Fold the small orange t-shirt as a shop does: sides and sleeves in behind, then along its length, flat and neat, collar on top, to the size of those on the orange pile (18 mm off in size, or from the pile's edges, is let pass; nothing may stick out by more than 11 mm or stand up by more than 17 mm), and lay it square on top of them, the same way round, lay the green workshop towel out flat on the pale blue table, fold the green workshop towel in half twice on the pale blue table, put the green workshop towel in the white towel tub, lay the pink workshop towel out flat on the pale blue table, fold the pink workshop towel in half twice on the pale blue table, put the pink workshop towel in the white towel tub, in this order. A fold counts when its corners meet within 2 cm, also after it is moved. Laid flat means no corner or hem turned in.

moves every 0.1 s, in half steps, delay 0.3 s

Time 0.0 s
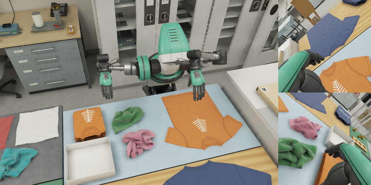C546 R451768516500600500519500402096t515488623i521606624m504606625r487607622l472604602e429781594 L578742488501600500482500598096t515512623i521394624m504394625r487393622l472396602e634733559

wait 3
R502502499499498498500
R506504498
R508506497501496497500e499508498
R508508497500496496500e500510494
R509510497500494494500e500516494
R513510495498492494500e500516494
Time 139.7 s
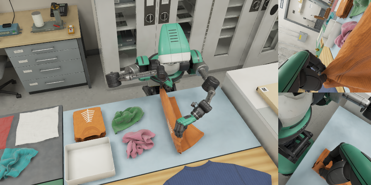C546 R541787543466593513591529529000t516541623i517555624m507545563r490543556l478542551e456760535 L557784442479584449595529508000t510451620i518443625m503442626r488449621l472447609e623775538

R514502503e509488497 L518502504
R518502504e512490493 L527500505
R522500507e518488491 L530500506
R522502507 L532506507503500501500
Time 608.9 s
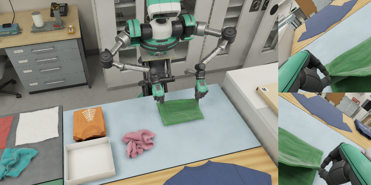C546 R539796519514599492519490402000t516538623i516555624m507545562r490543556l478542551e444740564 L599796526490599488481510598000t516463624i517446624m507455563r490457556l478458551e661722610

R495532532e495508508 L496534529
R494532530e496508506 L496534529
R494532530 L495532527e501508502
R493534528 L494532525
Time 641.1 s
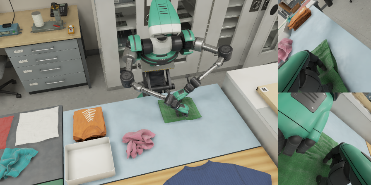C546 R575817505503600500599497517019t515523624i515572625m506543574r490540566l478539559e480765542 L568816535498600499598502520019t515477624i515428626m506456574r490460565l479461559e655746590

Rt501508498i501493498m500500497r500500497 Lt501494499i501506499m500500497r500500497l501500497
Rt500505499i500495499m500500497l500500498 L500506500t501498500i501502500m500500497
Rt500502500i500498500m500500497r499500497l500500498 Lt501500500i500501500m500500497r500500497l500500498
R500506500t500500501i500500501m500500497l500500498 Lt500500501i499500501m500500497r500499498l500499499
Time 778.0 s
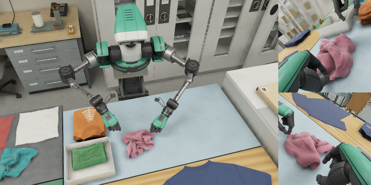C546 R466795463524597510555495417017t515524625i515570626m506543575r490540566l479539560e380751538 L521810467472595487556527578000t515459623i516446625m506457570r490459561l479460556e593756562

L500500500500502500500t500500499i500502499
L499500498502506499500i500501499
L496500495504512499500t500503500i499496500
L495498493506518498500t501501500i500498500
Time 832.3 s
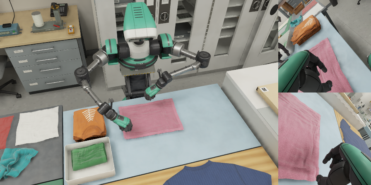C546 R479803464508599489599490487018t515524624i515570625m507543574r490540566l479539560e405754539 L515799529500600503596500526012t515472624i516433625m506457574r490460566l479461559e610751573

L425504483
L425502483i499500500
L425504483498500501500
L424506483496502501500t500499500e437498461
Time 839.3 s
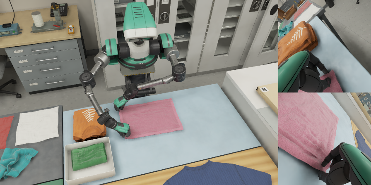C546 R477818462509599486598494517003t515534624i516561625m506543574r490540565l479539559e413762535 L464817521501600500598499519002t515465623i516439625m507457574r490460565l478460559e568757548

R497504499m500500497r500500497l500500498 L500504500m500500497r500500497l501499498
Rm500500497l500500498 Lt501490497m500500497r500500497l501500498
Rt501509497m500500497r500500497l500501498 Lm500500497l500500498
R500506500m500500497l500501498 Lm500500497r500499497l500500498
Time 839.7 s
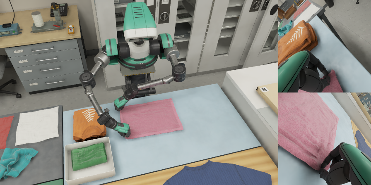C546 R477818462508599486598494517000t515540622i516555623m506543571r491540562l479540556e413762535 L464817521501600500598499519000t516461623i516445624m507457571r490460562l479460556e568757548

Rm500500497r499500497l500501498 L498506501t501490497i502510497m500500497l500500498
Rm500500497r499501498l500501498 Lm500500497r500499497l500499498
Rm500500497r500501498l500501498 Lt501489496m500500497l500499498
Rm500501498 Lt501488496i502511496m500499498r500499498
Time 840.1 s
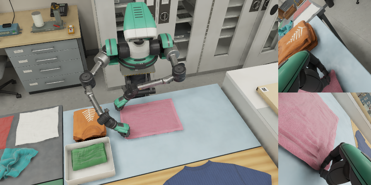C546 R477818462509599486598494517000t515541623i516555623m506544567r491540559l479541554e413762535 L464817521501600500598499519000t516460623i516444624m507456567r490459559l479460554e568757548

Rr500501499 Ll500499499
Rm500501499 Lm500499499r499498499
Rr499501499
Rr500502499 Li501512495
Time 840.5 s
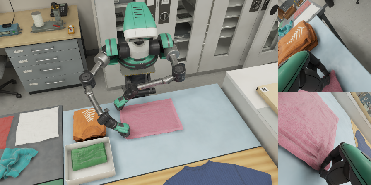C546 R477818462509599486598494517000t515541623i516555623m506545563r490542556l478542551e413762535 L464817521501600500598499519000t516460623i517445624m507455563r490457556l478458551e568757548

hold
R500502500 L501502502
R502496499500500504500 L503498501
R504488500500498506500 L507492502499500503500
R508478504499498509500 L510484503
R510468505499500509500t501505499i501495499 L514474503500500504500
R513462506498500507500t500501500i500499500 L514466503
R515462505498500505500i500498500m500500501r499500501 L515464505
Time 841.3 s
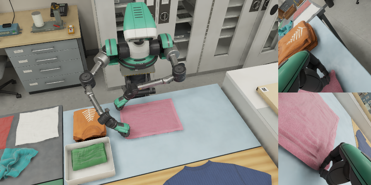C546 R477817462506599486598497518000t515541623i516555623m506545563r490543556l478542551e413760535 L465816521500600500598500519000t515460623i516445624m507455563r490457556l478458551e570756548

R517464505 L515464505
R517464505r500499501 L517464505501500502500
R518466504t501503499i501497499l500499501 L518464504
R521466505499500503500m500500501 L521466505499500503500
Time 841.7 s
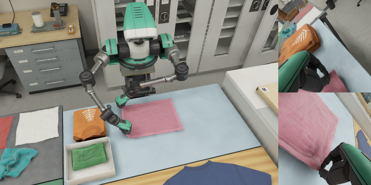C546 R480810463501599484598502518000t515540623i516556624m506545563r490543556l478542551e413757534 L468810522499600500598501519000t515459623i516445624m507455563r490457556l478458551e574754549

R521466505 L521466505499500503500e524480508
R522466507499500503500t500503499i500497499 L523466504
R522466507e507478495 L524466506501500502500
R524470506499500503500 L522470507
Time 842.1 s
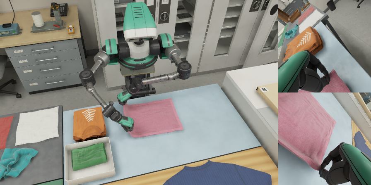C546 R483803464500599484598503518000t516540623i517555624m506545564r490542557l478541552e415754533 L472803523497600499598503519000t515459623i516445624m507455563r490457556l478458551e578751551

R523472504 L521472505501500502500
R519478506498500501500 L518476504
R515484505498500501500 L517484505
R510488503 L510490503500500500500
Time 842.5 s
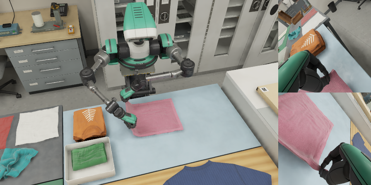C546 R488797465499599483598504518000t515540623i516555624m507545564r490542557l478541552e416750532 L476797524496600499598504519000t515459623i516445624m507455563r490457556l478458551e583749552

hold
R500498500 L501498502
hold
hold
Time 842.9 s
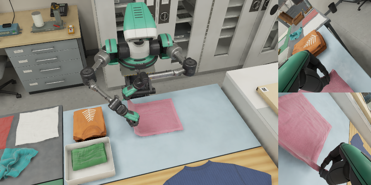C546 R490794466498598482598505518000t515540623i516555624m507545564r490542557l478541552e417749532 L479794524496600499598505519000t515459623i516445624m507455563r490457556l478458551e585748553

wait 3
R505492502 L504492500499500503500
R512482504498500501500 L511482502
R521470505499500503500 L521472505499500503500
R526464507497500503500 L528464507499500503500
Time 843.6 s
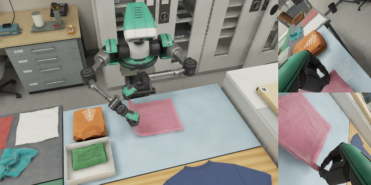C546 R490793466498598482598505518000t515540623i516555624m507545564r490542557l478541552e417749532 L479793524495600499598505519000t515459623i516445624m507455563r490457556l478458551e586748554

R533460509497500503500 L533460509500500504500
R538460511497500503500 L538460510e536486523
R543462512 L540462511500500504500e538486527
R543464512497500503500 L543464512500500504500
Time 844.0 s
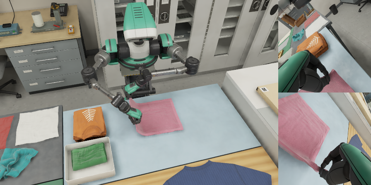C546 R495787467497598481598507517000t515540623i516555624m507545564r490542557l478541552e420746531 L484787525493600498598507519000t515459623i516445624m507455563r490457556l478458551e591747557

R545468511497500503500 L545468511500500504500
R545474513498500505500 L547472512500500504500
R549474512498500505500 L551476511500500504500
R552476513496498506500e540478494 L552478513500500504500
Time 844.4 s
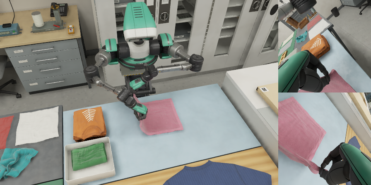C546 R504780469494598479598509517000t515540623i516555624m507545564r490542557l478541552e425742530 L492780527490599498598510519000t515459623i516445624m507455563r490457556l478458551e599745562

R554478512495498504500e539476496 L554480512500500504500
R552482513495500504500 L554482514500500504500
R554486514497500503500 L556486513500500504500
R554496514498500505500 L556494513500500504500
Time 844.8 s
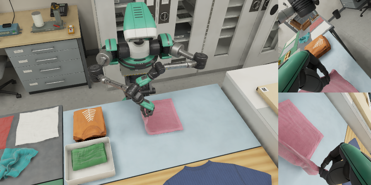C546 R514775471491597477597514518000t515540623i516555624m507545564r490542557l478541552e433738529 L503775530487599497597514520000t515459623i516445624m507455563r490457556l478458551e607746570

R554502514495500504500 L556502513500502504500e536508553
R554506512495500504500 L556506513500502506500
R554508514495500504500 L554510514
R554512514496500506500 L554512514500500504500
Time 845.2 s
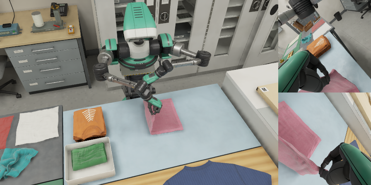C546 R524774474488596474597517517000t515540623i516555624m507545564r490542557l478541552e442736528 L514774532483598496597517519000t515459623i516445624m507455563r490457556l478458551e615748580

R554514514 L554514514500500504500
R552516513497498503500 L555518512500500504500
R549520512497498503500e547498506 L552520513500500504500
R549522512495498504500 L549522512500500504500
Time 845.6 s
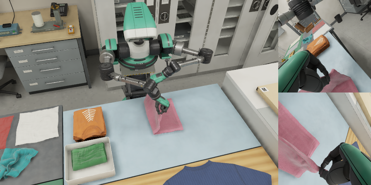C546 R535776476485595472596521517000t515540623i516555624m507545564r490542557l478541552e451736528 L525776535479598495596521519000t515459623i516445624m507455563r490457556l478458551e621751592

R547526512495500504500 L549528512500500504500
R545532513497500503500 L549534512501500504500
R544538509497500503500 L545536511501500504500
R542538510497500503500 L542538510500500504500
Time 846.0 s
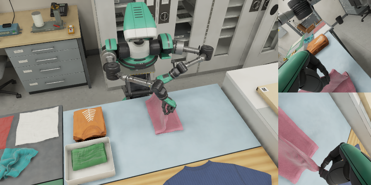C546 R545780478482594469596524517000t515540623i516555624m507545564r490542557l478541552e461736530 L535781537476597495595524519000t515459623i516445624m507455563r490457556l478458551e625752603

R540540509497500503500 L540540509
R535540508497500503500 L537540508499500503500
R533544509497498503500 L532542507499500503500
R531544508 L531546508
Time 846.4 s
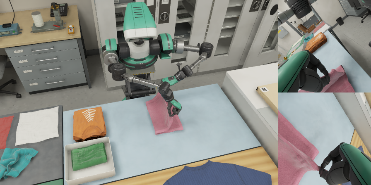C546 R553788480480593468595526517000t515540623i516555624m507545564r490542557l478541552e470740532 L543788539473596495594527519000t515457622i517447623m507455563r490457556l478458551e626753612

R524538506499500503500 L524538506501500502500t500501502i500498502m499501512r501503511l501503509
L511520502
Lt500499501i500500501
Li500504500
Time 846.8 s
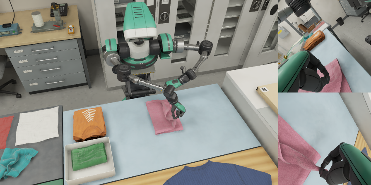C546 R559797482478592467594529517000t515540623i516555624m507545564r490542557l478541552e477745535 L549797540472596494594529519000t515458623i517446624m507456566r490458558l478460553e626753617

R498500501 Lt500498500
Lt501494498i501506498m500500499r500500499l500500499
Lt501492498i501506498m500500497r500500497l501500497
Lt501494498i501504498
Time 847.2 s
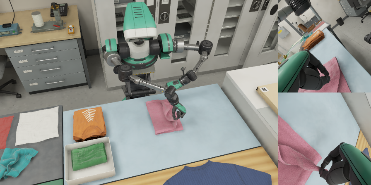C546 R560797482478592467594529517000t515540623i516555624m507545564r490542557l478541552e477745535 L550798540471596494594529519000t515459625i516446626m506456574r491460566l479461560e626753618

L500500500m500500497r500500497l501500497
L503500497m500500497r499500497l500499498
L505500492t500496499i500503499r499500498
L508500488501498497500t500500499i500501500m500500501r500500501l500500501
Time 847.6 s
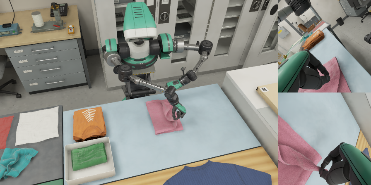C546 R560797482478592467594529517000t515540623i516555624m507545564r490542557l478541552e477745535 L550798540471596494594529519000t515457624i517446625m506456571r491460563l479461557e626753617

L508500486t500506500i499496500m500500502r500500502l500501503
L510502486500498496500t500509500i499494500m500500502r500500502l500501504
L511504483500498496500t500506500i499496500m500500502r500500502l500500502
L511506483500498496500t500506500i499495500m500500502r500500502l500500501
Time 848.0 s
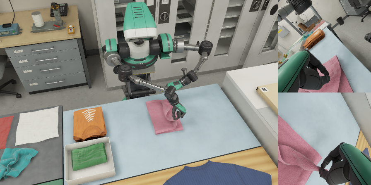C546 R560797482478592467594529517000t515540623i516555624m507545564r490542557l478541552e477745535 L551798538472596495594528520000t515459624i516445626m506456571r490460563l479461557e626754616

L510506486500498496500t500505500i499495500m500500502r500500502
L508508486i499495500
L507510489500498496500t500504500i499495500
L505512490500498496500t500503500
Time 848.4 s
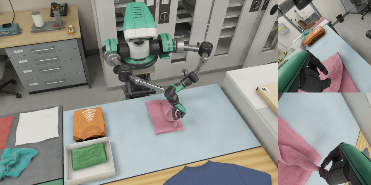C546 R560797482478592467594529517000t515540623i516555624m507545564r490542557l478541552e477745535 L553799535475597495594525521005t515468624i515439625m506456573r490460565l478461559e626755614

L505512492500498496500t501504500i500495500
L505512492500498496500t500503500
L504514492t500504500i500495500
L502516495500498496500t500504500
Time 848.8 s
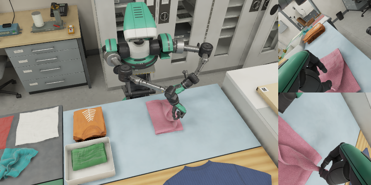C546 R560797482478592467594529517000t515540623i516555624m507545564r490542557l478541552e477745535 L555801533478597495595523522012t515472624i515434625m506456574r490460566l478461559e626755612

L503516497t500505500i500496500
L501516497500498496500
L499520498500498496500t500502500
L497526499500498496500
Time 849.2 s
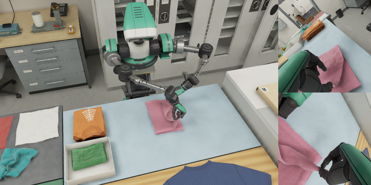C546 R560797482478592467594529517000t515540623i516555624m507545564r490542557l478541552e477745535 L556804531480598495595520524019t515477624i515429625m506456574r490460566l478461559e626756611

L498530501t500499500
L500534500501500497500
L500532500500500496500
L498528501
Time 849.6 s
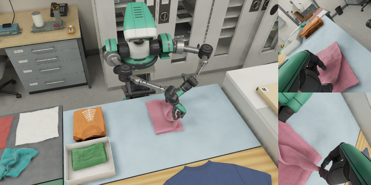C546 R560797482478592467594529517000t515540623i516555624m507545564r490542557l478541552e477745535 L555809531483598495595518525022t515478624i515427625m506456574r490460566l478461559e626757610

R500498500 L498516501
L498508501
Li500501500
hold
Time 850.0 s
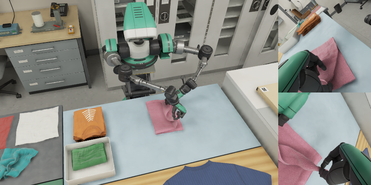C546 R560797482478592467594529517000t515540623i516555624m507545564r490542557l478541552e477745535 L555815531485599496596516525021t515478624i515427625m506456574r490460566l478461559e625759609

hold
L499500498501500497500
L497500497t500496499i500505499r500500499
L496500495501500497500t500499500i499502500r500499500
L497500497501500497500t500497500i499504500r500500501
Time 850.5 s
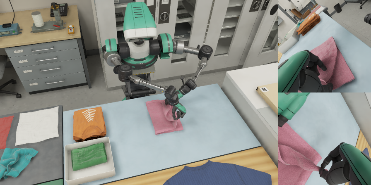C546 R560797482478592467594529517000t515540623i516555624m507545564r490542557l478541552e478745535 L555815531485599496596515525020t515478624i515428625m506456574r490460566l478461559e625759609

L497500497t500498501i500503501r500500501
L496500500500500500500t500497500i500505500
L496500500t500497500i500505500
L496500500499500503500t500496500i500505500
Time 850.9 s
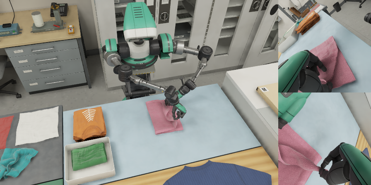C546 R560797482478592467594529517000t515540623i516555624m507545564r490542557l478541552e478745535 L555816530487599497596513525015t515475624i515432626m506456574r490460566l478461559e625759607

L495500498
L496498500499500503500t500496500
L496498500t500497499i501506498r500500499
L498500501t501491498i502511497m500500498r500500497l501499498
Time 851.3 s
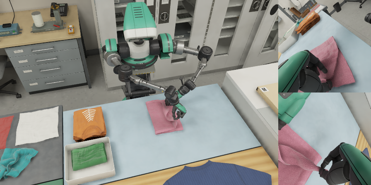C546 R560797482478592467594529517000t515540623i516555624m507545564r490542557l478541552e478745535 L554816530486599496596515525009t515471624i515437626m506456574r490460566l478461559e625760607

Lt501487496i502515495m500500497
Lt501488496i502512496m500500497r500500497l501499497
Lt500492498i501508498m500500497r500500497
Lt500496499i501505499m500500497r500500497l500500498
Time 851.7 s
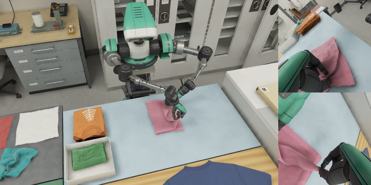C546 R560797482478592467594529517000t515540623i516555624m507545564r490542557l478541552e478745535 L553816530485599496596515525000t516464623i517446624m506456572r490460564l479461558e625760607

Lt500497499i500504499l500500498
L505500502t500498499i500500499m500501500r499500500l501500500
L510500503t499501501i499495501m500500502r500500502l500500502
L510500505t500505501i499491501l500501504
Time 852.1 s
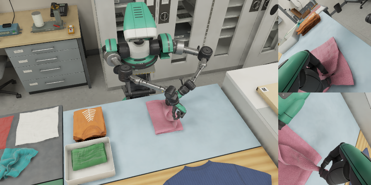C546 R560797482478592467594529517000t515540623i516555624m507545564r490542557l478541552e478745535 L553816530485599496596515525000t516465623i517446624m506456568r490460561l479460555e625760607

L510500503502498499500t500505501i499492501m500500502r500500502l500501504
L507500502t500505501i499491501m500500502r500500502l500500502
L507500502501500497500i499496500m500500502r500500502l500500501
L505500502500502496500t500504500i500497500m500500502r500500502
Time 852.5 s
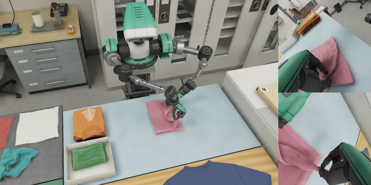C546 R560797482478592467594529517000t515540623i516555624m507545564r490542557l478541552e478745535 L555816530485599496596515525006t515469624i516439625m506456571r490460563l479461558e625759608

L503500503500500496500i500499500
L501500502501500497500t500505500i500498500m500500501
L502500499501500497500
L500500500t500504500
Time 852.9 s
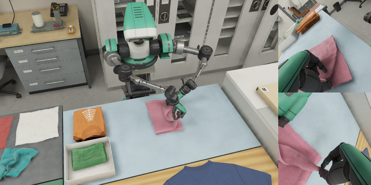C546 R560797482478592467594529517000t515540623i516555624m507545564r490542557l478541552e478745535 L556816531488599497596513525012t515472624i515434625m506456573r490460565l479461559e625759608

L500500500
hold
hold
L500498500499500503500t500499500i500501500
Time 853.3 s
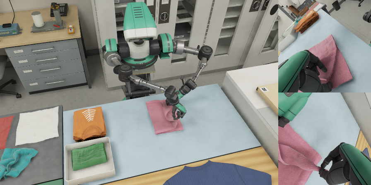C546 R560797482478592467594529517000t515540623i516555624m507545564r490542557l478541552e478745535 L556816531489599497596512525016t515476624i515433625m506456574r490460566l479461559e625759608

L503498501496500508500t501494499i501506499m500501499r500500499l500500499
L504496500497500514500t501489498i501510498m500500497r500500497l501500497
L504496500496500518500t501489497i501510497m500500497
L503496501493500522500t500495499i500504499m500500497r500500497l501499497
L503496501492500524500t499508502i499490502m500500502r500500502l500500502
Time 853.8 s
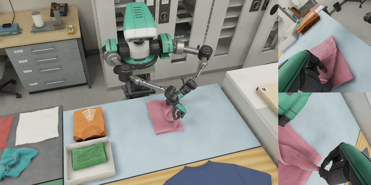C546 R560797482478592467594529517000t515540623i516555624m507545564r490542557l478541552e478745535 L557815531484599496595517525008t516470623i516439624m506456572r490460564l479461558e625759610

L503496501493500526500m500501503r500499503l500500502
L497496499493500526500
L489496498494500524500m500500502r500500502l500500502
L481494494494500519500
